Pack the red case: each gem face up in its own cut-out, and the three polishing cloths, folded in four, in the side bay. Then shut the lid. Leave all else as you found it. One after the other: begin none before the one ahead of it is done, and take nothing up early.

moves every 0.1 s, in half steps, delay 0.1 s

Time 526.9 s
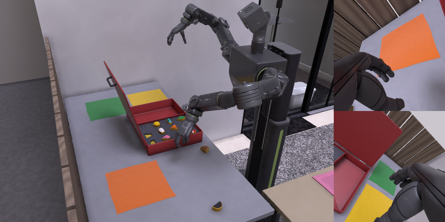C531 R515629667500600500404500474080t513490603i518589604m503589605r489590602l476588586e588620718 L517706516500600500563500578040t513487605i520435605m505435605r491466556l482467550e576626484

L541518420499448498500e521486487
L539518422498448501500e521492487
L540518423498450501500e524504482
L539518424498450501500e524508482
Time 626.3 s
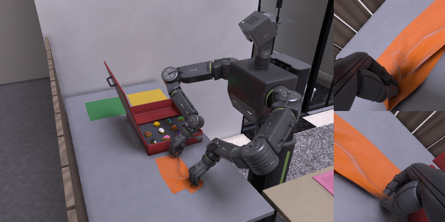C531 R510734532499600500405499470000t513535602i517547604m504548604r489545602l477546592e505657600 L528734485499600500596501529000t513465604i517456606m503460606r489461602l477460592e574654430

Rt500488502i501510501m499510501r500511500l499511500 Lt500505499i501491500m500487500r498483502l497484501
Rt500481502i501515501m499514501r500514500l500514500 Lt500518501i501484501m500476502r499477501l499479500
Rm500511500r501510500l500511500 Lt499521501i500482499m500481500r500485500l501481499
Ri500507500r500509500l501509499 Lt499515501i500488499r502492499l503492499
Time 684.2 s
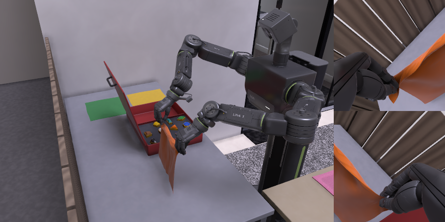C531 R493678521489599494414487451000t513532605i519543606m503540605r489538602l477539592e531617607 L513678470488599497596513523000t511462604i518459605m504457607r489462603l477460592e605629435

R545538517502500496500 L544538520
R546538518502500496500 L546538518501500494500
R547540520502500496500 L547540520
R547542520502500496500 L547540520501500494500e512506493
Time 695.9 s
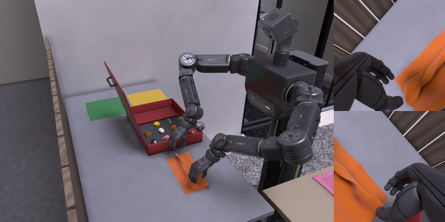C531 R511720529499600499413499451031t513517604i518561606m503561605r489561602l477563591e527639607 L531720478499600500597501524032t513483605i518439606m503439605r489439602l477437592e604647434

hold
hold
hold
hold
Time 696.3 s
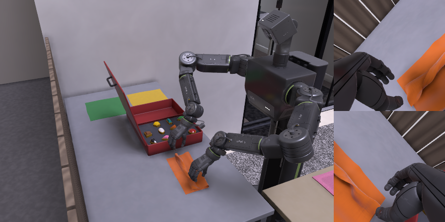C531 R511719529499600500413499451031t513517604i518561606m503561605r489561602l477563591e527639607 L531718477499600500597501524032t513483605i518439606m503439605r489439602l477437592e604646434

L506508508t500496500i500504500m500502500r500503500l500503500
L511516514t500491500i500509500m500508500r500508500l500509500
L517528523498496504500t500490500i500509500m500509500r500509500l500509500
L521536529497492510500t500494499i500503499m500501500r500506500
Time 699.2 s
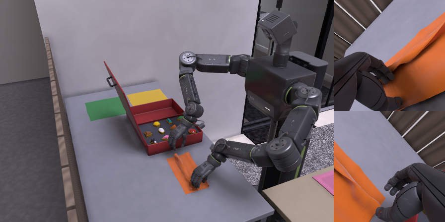C531 R511719529499600500413499451031t513517604i518561606m503561605r489561602l477563591e527639607 L532735484494600497593507537038t512487604i518436605m503436605r489436602l477434592e598660440

L485504493502500496500t501508500i500496500m500496500r500496500l500496500
L485504493t501511499i500492500m500492500r500492500l500492499
L485504493t501507500i500496500m500496500r500496500l501496500
L485504493t501511499i500491500m500490500r500492500l501494499
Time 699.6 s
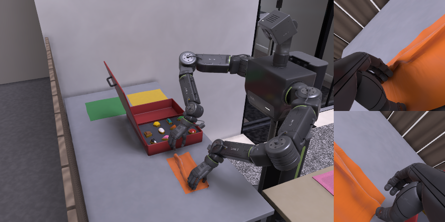C531 R511719529499600500413499451031t513517604i518561606m503561605r489561602l477563591e527639607 L530736483496600498593504537056t513497604i518429605m503429605r489428602l476426592e598660441

L486502495502500499500t501507500i500495500m500493500r500495500
L485502493t501510499i500491500m500488500r500491500l500493497e491490504
L486502495t501513497i499492500m500483499r500488500l499490495
Lt500513496i500489499m501482499r500491500
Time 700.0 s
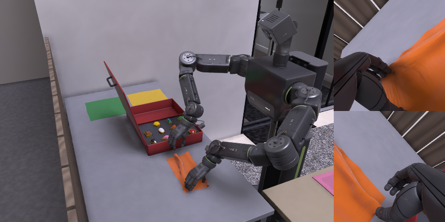C531 R511719529499600500413499451031t513517604i518561606m503561605r489561602l477563591e527639607 L528736482497600499593503537072t514506604i518421605m503421605r489421603l477421590e597659441

Lt500507497m501486498r500494499l499494497
Lt499498501m500498500
Lt499494503m500506501r500498500
hold
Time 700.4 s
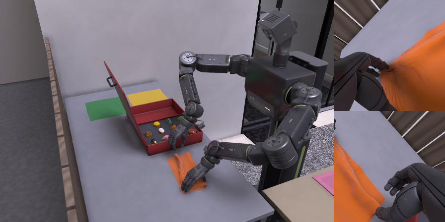C531 R511719529499600500413499451031t513517604i518561606m503561605r489561602l477563591e527639607 L527736482497600499593503537081t513515601i518411604m504404604r489410602l476413586e596659441

Lm500505501
hold
hold
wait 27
L503478500
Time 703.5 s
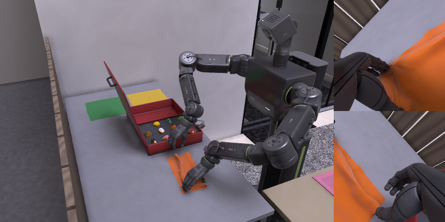C531 R511719529499600500413499451031t513517604i518561606m503561605r489561602l477563591e527639607 L527736482497600499593503537081t513511603i518411604m504410605r489410602l476412586e596659441

L503458500499502498500
L502446499499514498500
L502450499499528498500t500493501i500506501m500503500r500503500l501502501
L500458497500540500500t500487501i500511501m500508500r500509500l501506503
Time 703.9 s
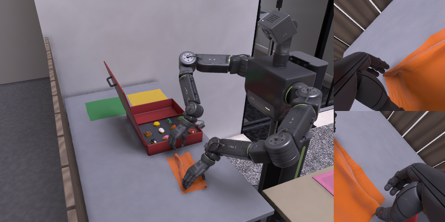C531 R511719529499600500413499451031t513517604i518561606m503561605r489561602l477563591e527639607 L527729482497600499595503532081t513509604i518413605m504411605r489411602l476413586e597655440

L500466497500546500500t500485501i500514501m500512500r500511500l501508504
L500470497500550500500t500487500i500512500m500512500r500511500e522456479
L502474496502550499500t500487500i500512500m500512500r500511500l500507503
L502476499500550497500t500488500i500511500m500512500r500511500l500510502
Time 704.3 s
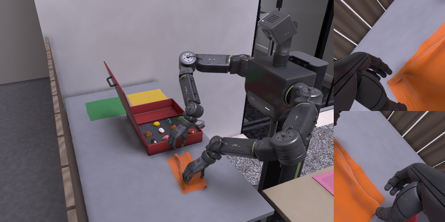C531 R511719529499600500413499451031t513517604i518561606m503561605r489561602l477563591e527639607 L527724481497600499600503507051t513491604i518430605m504426605r489425602l477421590e601649436

L503476498500550497500t500495500i500505500m500512500r500511500l500511501
L503476498500550497500t500496500i500505500m500505500r500507500l500511500
L502474496502550499500t500497500i500504500m500505500r500505500l500504500
L501470494502548499500r500504500l500504500
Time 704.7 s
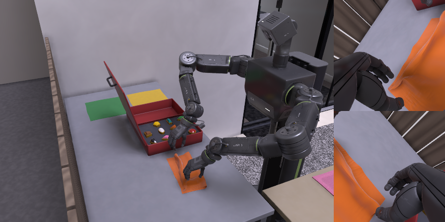C531 R511718529499600500413499451031t513517604i518561606m503561605r489561602l477563591e527639607 L527721481499600500598501481034t513484604i518438605m504436605r489436602l477435592e602642435

L501468494500546500500t500497499i500502499l500502500e503450500
L501474494500534500500t500499500i499500500l500501500e503464500
hold
L502494499
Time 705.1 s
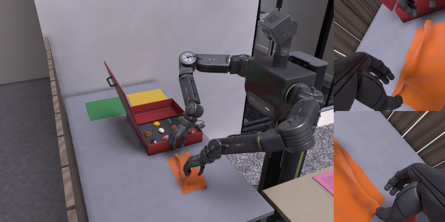C531 R511718529499600500413499451031t513517604i518561606m503561605r489561602l477563591e527639607 L527717480499600500593501463030t513482604i517439605m504439605r489439602l477436592e603637435

Ll500501500
Li501500500
hold
R500500500500498500500 L504502502500502500500
R497498500500486500500 L511502504500510500500e503504498
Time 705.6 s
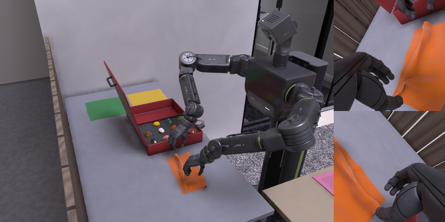C531 R511719529499600500413499451031t513517604i518561606m503561605r489561602l477563591e527639607 L527716480499600500592501460031t513482604i518439605m504439605r489439602l477437592e603636435

R493496498498472501500 L518502507500522500500e510512493
R489496496498460501500 L523502511500530500500e519516489
R488496494498454501500 L527504513500536500500e521520487
R488498494500454500500e503490515 L526504515500536500500e514522489
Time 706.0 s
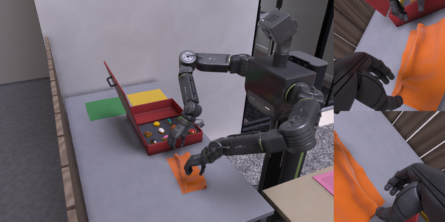C531 R510718528499600499421499439031t513517604i518561606m503561605r489561602l477563591e527637609 L529716481499600500587501451031t513482604i518439605m504439605r489439602l477437592e605638434

R488496494500454500500e502492513 L525502517500536500500
R490498493500454500500e502492509 L523504518500536500500
R490500493500452500500e501496504 L521506519501534502500
R490498493500452500500e501490502 L521506519500534500500
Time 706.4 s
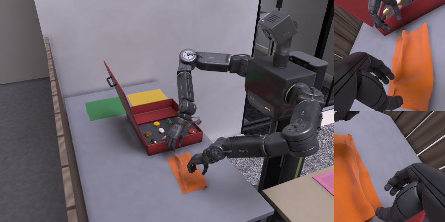C531 R508718527500600500438499422031t513517604i518561606m503561605r489561602l477563591e528636610 L532716483499600500576500435031t513482604i518439605m504439605r489439602l477437592e607641433

R491498492500454500500e500490497 L519506519500532500500
R494500492498454501500e499492488 L517506520500532500500
R493500490498454501500e499494488 L517506520502530499500
R492500489498454501500e498504487 L515508521502528499500
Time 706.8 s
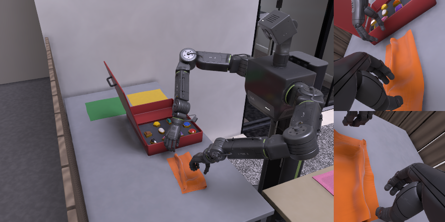C531 R507717526500600500459500409031t513517604i518561606m503561605r489561602l477563591e528635609 L535717486499600500564501423031t513482604i518439605m504439605r489439602l477437592e607643433

R492500486498454501500 L512508523500528500500
R497504480498454501500 L509510528500528500500
R501508472498452501500 L505512534500530500500
R507512462500452500500 L502516540500530500500
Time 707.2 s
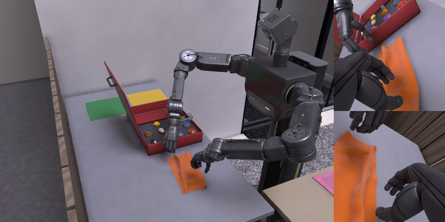C531 R506718523500600500482500402031t513517604i518561606m503561605r489561602l477563591e527639608 L537718489500600500552500415031t513482604i518439605m504439605r489439602l477437592e605646434

R511516454500452500500 L499518546500528500500
R516520451497454500500 L497520550501524502500
R518522450497456500500 L495520551501520502500
R519524451497462500500 L491522549500516500500
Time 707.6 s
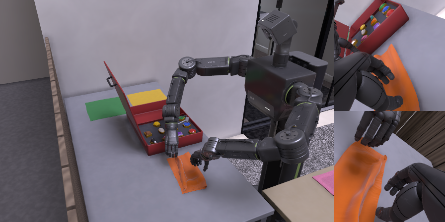C531 R507720516500600500507500400031t513517604i518561606m503561605r489561602l477563591e527649603 L536721496500600501539501408031t513482604i518439605m504439605r489439602l477437592e600650437

R518526454498468501500 L489524546500510500500e461510528
R518530454498474501500e506532444 L488528544500508500500
R520534456500478500500 L488530541
R520538456500482500500 L488532541
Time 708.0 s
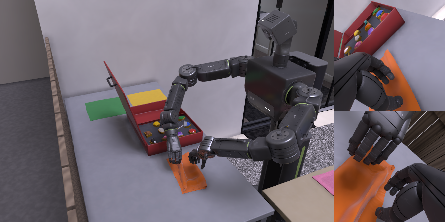C531 R510724509500600499524499403031t513517604i518561606m503561605r489561602l477563591e528655594 L535725503500600501533501406031t513482604i518439605m504439605r489439602l477437592e594652441

R521538457500486500500 L488534538
R516528468500490503500 L493526530
hold
L499506508
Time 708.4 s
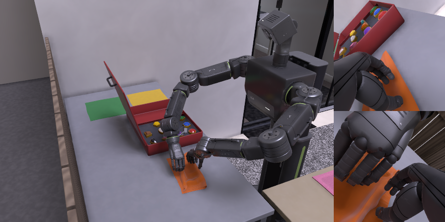C531 R512729503501600499531499405031t513517604i518561606m503561605r489561602l477563591e529659588 L533729508500600501533501405031t513482604i518439605m504439605r489439602l477437592e591654445

hold
R503502500500500500500
hold
R501504502 L501504502
R505512504 L504514502
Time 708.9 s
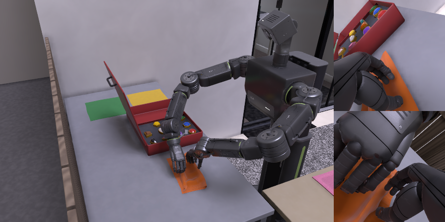C531 R512729502500600499532499405031t513517604i518561606m503561605r489561602l477563591e529659587 L532729509500600501533501405031t513482604i518439605m504439605r489439602l477437592e591655445

R509524508 L505524504
R509532508 L505532504
R508534507 L502534503
R505526504 L501526502
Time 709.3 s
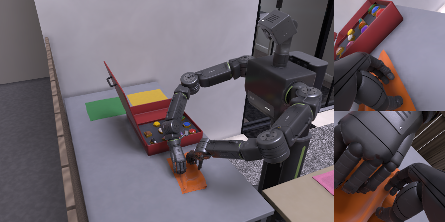C531 R513733503500600499532499405031t513517604i518561606m503561605r489561602l477563591e530662588 L533733509500600501533501405031t513482604i518439605m504439605r489439602l477437592e590657446

hold
hold
hold
hold
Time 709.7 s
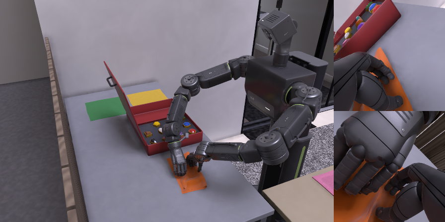C531 R513735503500600499532499405031t513517604i518561606m503561605r489561602l477563591e530663588 L533735509500600501533501405031t513482604i518439605m504439605r489439602l477437592e590658446

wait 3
R501504502 L503504500
R501506502 L503506500
L503508500
R503506500 L501510502
R503506500 L501510502
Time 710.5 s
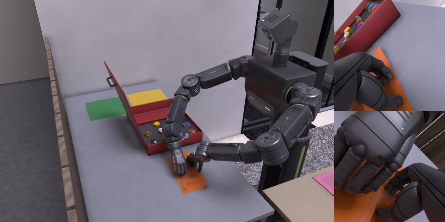C531 R513736503500600499532499405031t513517604i518561606m503561605r489561602l477563591e530663588 L533736509500600501533501405031t513482604i518439605m504439605r489439602l477437592e590659446

hold
R500506500 L500510500500502500500m499500500
hold
Rt500501500
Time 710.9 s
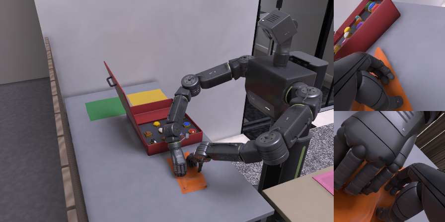C531 R514736503500600499532499405031t513517604i518561606m503561605r489561602l477563591e530664587 L533736509500600501532501405031t513483604i518439605m503439605r489439602l477437592e590659447

Lt499500500
L503510500i499500500m500499500
hold
Rt500503500i500496500m500498500r500498500l500496500 Lt499497500i500503500m500502500r500504500l500502500
Rt500505500i500494500m500495500r500495500l500494500 Lt500495500i500505500m500504500r500506500l500505500
R501508502 Lm500505500r500506500
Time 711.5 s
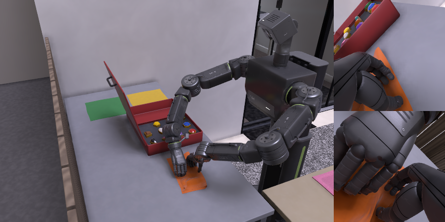C531 R514736503500600499532499405029t513518604i518559606m503560605r489560602l477561591e530664587 L533736509500600501532501405029t513482604i518440605m503440605r489441603l477438592e590659447

Rt500505500i500494500m500495500r500495500l500495500 L501508502i500505500m500505500r500506500l500505500
Ri500494500m500495500r500495500l500495500 Lt500496500i500505500m500505500r500506500l500505500
Rt500505500i500494500m500495500r500495500l500495500 L501508502t500496500i500505500m500505500r500506500l500505500
Rt500505500i500493500m500495500r500495500l500495500 Lt500495500i500506500m500505500r500506500l500505500
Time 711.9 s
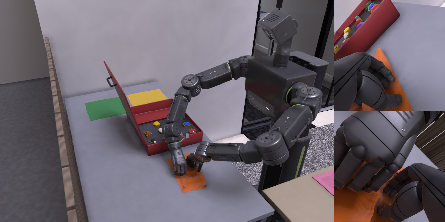C531 R514736503500600499532499405020t512521605i518554606m503554605r489554602l477555591e530664587 L533736509500600501532501405022t513479604i518445606m503446605r489448603l477444592e590659447

R500506503t500505500i500493499m500495500r500495500l500495500 Lt500494500i500506500m500505500r500506500l500505500
R500508503t500506500i500492499m500495500r500495500l500495500 Lt500494500i500507500m500505500r500506499l500505500
Rt500506500i500493500m500495500r500495500l500495500 Lt500494500i500505499m500505500r500506499l500506500
Rt500507500i500494500m500495500r500495500l501495500 L503508498t500494500i500502499m500505500r500506500l500506500
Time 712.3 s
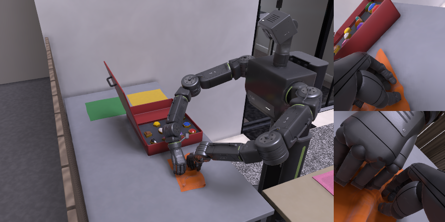C531 R514736504500600499532499405008t512526605i518546606m503547605r489547602l476548592e530664587 L533736510499600501532501405010t513474605i518450606m503453605r489456602l477451592e590659447

Rt500507500i500494499m500495500r500495500l501495500 Lt500493500i500500499m500505500l500506500
Rt500508499i500494498m500494500r500495500l500495500 Lt500493500m500505500l501506500
R500508500t500503499m500494500r500495500l500496500 L501508502t500493499m500506500
Rt501509497i499495498m500498498 Lt501492499
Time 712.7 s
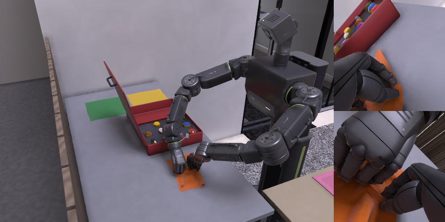C531 R514735503500600499532499405001t512529606i519542606m503542606r489541602l476541592e530663587 L533736509500600501532501405001t512469605i518451605m503458606r489461602l477459592e590659446

Rt501515495i498493497m501497497 L501510502t501493498i500502500m501502499l500500499
Rt501518495i498492497 Lt501487496i500505499m501503498
R501506502 Lt502484494i500507498m501504497
hold
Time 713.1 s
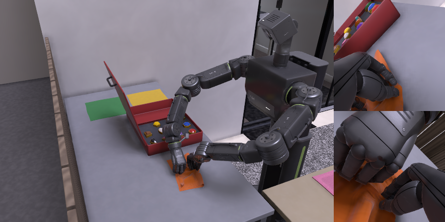C531 R514736503500600499532499405000t512530606i517542605m504544606r489539602l477540592e530664587 L533736509499600501532501405000t512467605i518452605m503459606r489461602l477460591e590659446

Ll500500501
hold
L503508500
R500502500 L501502502
R500496500 L502496503
R500488500499498498500 L502488503t501486495
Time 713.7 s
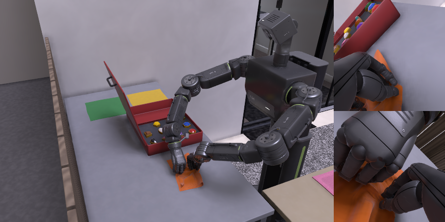C531 R514735503500600499532499405000t512530606i517541605m504544606r489538602l477540592e530663587 L533736509500600501532501405000t513466605i518452605m503459606r489461602l477460592e590659446

R501478502 L501478502
R501470502 L503470500
R501466502500500500500 L503466500
R501466502 L503466500
